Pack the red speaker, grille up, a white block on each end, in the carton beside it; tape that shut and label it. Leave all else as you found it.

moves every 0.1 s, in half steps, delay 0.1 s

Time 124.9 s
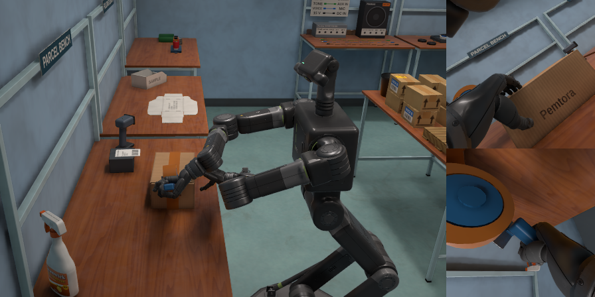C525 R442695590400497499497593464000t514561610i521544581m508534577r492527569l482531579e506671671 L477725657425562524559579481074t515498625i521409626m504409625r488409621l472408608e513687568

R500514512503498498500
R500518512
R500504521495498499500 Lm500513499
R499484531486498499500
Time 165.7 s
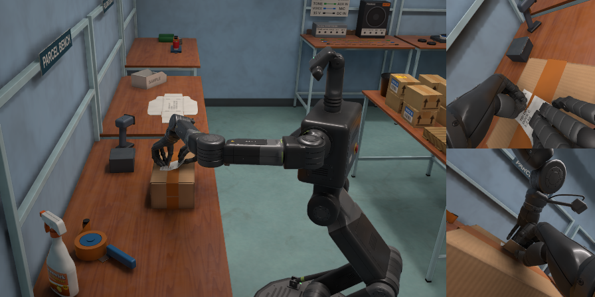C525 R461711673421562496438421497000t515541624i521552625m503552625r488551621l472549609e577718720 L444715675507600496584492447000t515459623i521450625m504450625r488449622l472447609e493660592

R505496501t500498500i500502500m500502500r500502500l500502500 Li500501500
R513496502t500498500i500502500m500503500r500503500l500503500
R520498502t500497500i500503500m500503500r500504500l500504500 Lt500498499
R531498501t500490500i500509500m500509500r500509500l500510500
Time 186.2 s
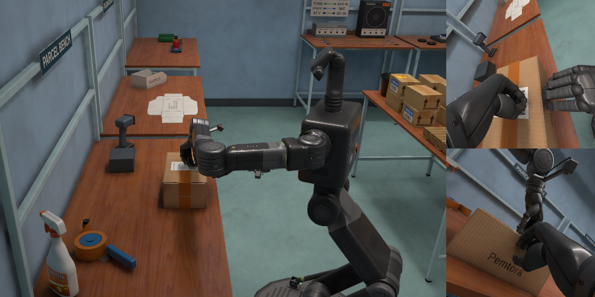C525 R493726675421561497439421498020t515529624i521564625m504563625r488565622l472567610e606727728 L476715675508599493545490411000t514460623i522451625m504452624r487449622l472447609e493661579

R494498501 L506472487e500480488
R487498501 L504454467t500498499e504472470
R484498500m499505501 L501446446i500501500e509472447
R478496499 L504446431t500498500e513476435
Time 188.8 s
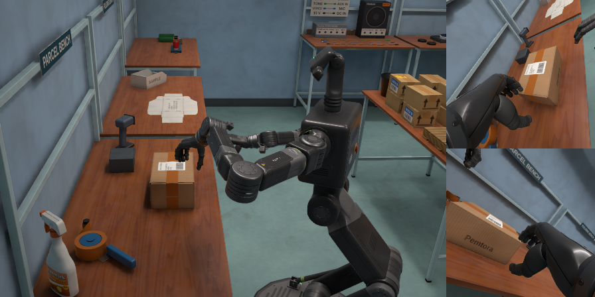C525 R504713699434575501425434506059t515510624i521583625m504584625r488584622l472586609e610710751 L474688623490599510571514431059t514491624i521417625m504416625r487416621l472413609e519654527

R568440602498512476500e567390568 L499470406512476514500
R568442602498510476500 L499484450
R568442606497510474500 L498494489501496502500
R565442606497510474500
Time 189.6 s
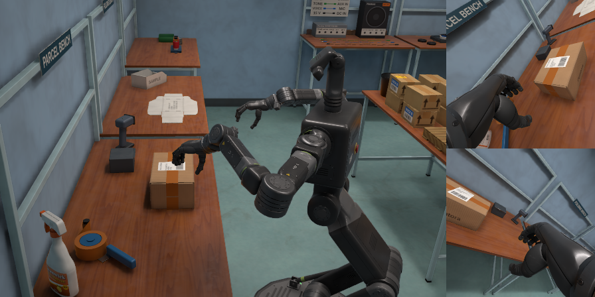C525 R532691739463593507410462520059t515510624i521583625m504584625r488584622l472586609e642666767 L473682605479597515579526445059t515491624i521417625m504416625r487416621l472413609e537656514

R552454579496508481500
R527476542
hold
hold
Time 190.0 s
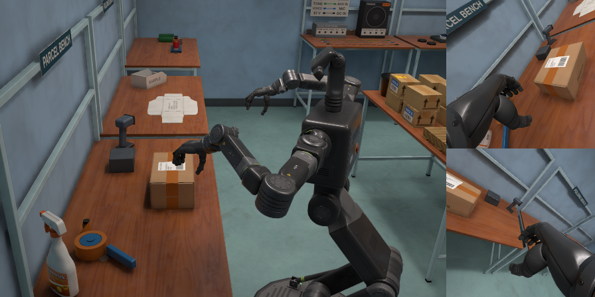C525 R543682754474596506407473525059t515510624i521583625m504584625r488584622l472586609e654655764 L474682605479597515579526445059t515491624i521417625m504416625r487416621l472413609e537656514

hold
hold
R500500500
L498500501
L496502500
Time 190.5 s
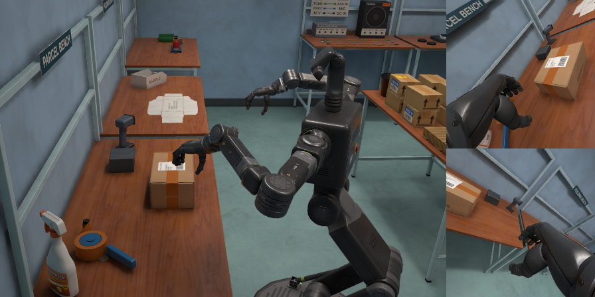C525 R543682754474596506407474525059t515510624i521583625m504584625r488584622l472586609e654655764 L473682605479597515579526445059t515491624i521417625m504416625r487416621l472413609e537656514

hold
hold
hold
hold
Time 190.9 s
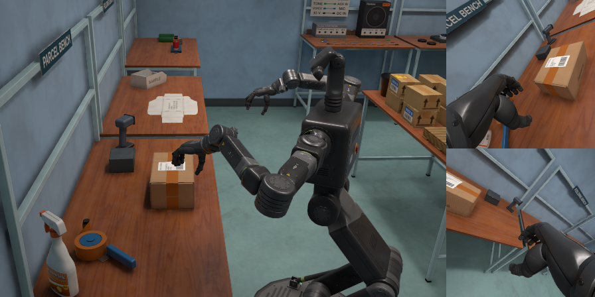C525 R543682754474596506407474525059t515510624i521583625m504584625r488584622l472586609e654655764 L473682605479597515579526445059t515491624i521417625m504416625r487416621l472413609e537656514

hold
hold
hold
hold
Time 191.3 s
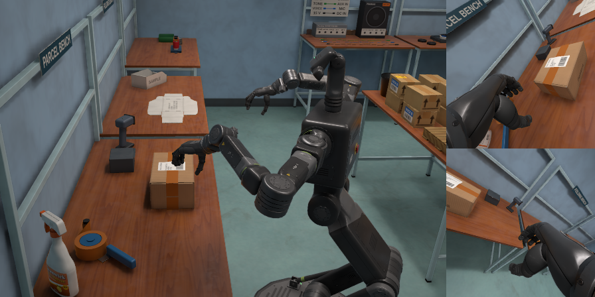C525 R543682754474596506407474525059t515510624i521583625m504584625r488584622l472586609e654655764 L473682605479597515579526445059t515491624i521417625m504416625r487416621l472413609e537656514

L498498501
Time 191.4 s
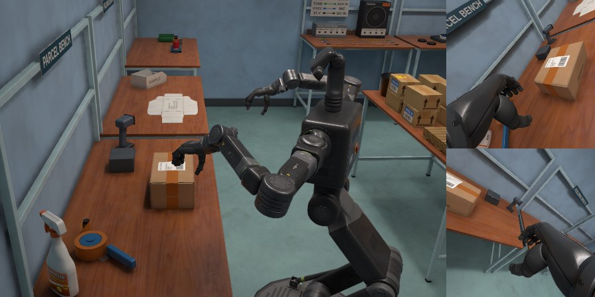C525 R543682754474596506407474525059t515510624i521583625m504584625r488584622l472586609e654655764 L473682605479597515579526445059t515491624i521417625m504416625r487416621l472413609e537656514

done
